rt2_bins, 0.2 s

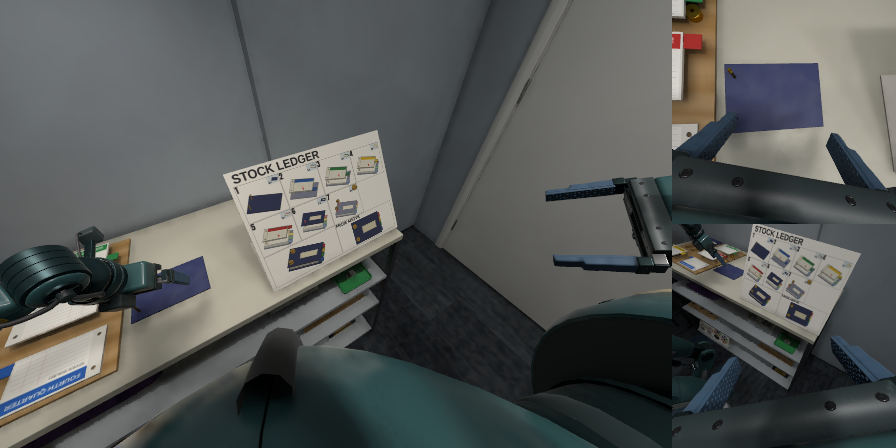R 277 -411 272, 57 64 -52, 82 -50 28, 110. L 432 311 86, 44 2 -90, 7 -100 2, 110. Base. Camera 109 -17 520, 70 -15 -70, -21 -98 0

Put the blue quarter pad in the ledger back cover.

0 128 128 128 128 128 128 0 120 145 128 128 131 181 0 128 128 128
